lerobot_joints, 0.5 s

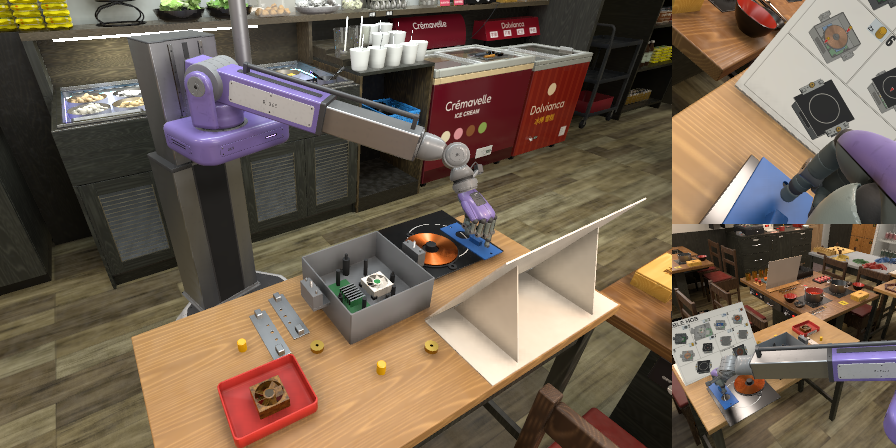R joints -26 78 243 -30 -52 54, 797 303 38, 0 0 -100, 97 -25 0, 30, tips 15 14 122, 15 82 123, 6 36 86, -8 31 78, -18 32 70. Torso joints 706. Base. Camera 1161 -621 668, -59 60 -54, 71 70 0
{"j1.pos": -26.4, "j2.pos": 78.3, "j3.pos": 243.3, "j4.pos": -29.6, "j5.pos": -52.5, "j6.pos": 53.6, "grip.pos": 33, "thumb_x.pos": 15.0, "thumb_y.pos": 13.9, "thumb_z.pos": 122.1, "index_x.pos": 15.3, "index_y.pos": 82.2, "index_z.pos": 123.0, "middle_x.pos": 6.3, "middle_y.pos": 36.3, "middle_z.pos": 86.3, "ring_x.pos": -8.3, "ring_y.pos": 31.4, "ring_z.pos": 78.2, "little_x.pos": -18.0, "little_y.pos": 32.2, "little_z.pos": 70.1, "t1.pos": 706.2, "forward.pos": 0.0, "left.pos": 0.0, "turn_left.pos": 0.0}

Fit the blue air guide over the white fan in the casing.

{"j1.pos": -26.4, "j2.pos": 78.0, "j3.pos": 244.1, "j4.pos": -29.8, "j5.pos": -52.1, "j6.pos": 53.9, "grip.pos": 28, "thumb_x.pos": 15.0, "thumb_y.pos": 17.0, "thumb_z.pos": 122.2, "index_x.pos": 15.4, "index_y.pos": 78.1, "index_z.pos": 123.0, "middle_x.pos": 6.3, "middle_y.pos": 36.3, "middle_z.pos": 87.3, "ring_x.pos": -9.3, "ring_y.pos": 31.4, "ring_z.pos": 78.2, "little_x.pos": -18.0, "little_y.pos": 32.2, "little_z.pos": 71.1, "t1.pos": 706.2, "forward.pos": 0.0, "left.pos": 0.0, "turn_left.pos": 0.0}
